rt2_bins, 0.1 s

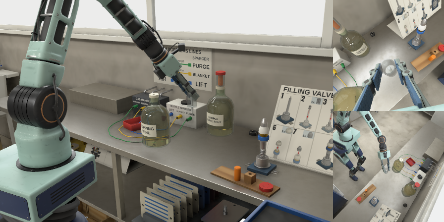R 607 -159 1094, 47 -40 -79, -63 -78 1, 37. Camera -556 -679 1445, 84 45 -31, 46 -89 -4

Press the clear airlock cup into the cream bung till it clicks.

0 135 145 133 130 128 135 204
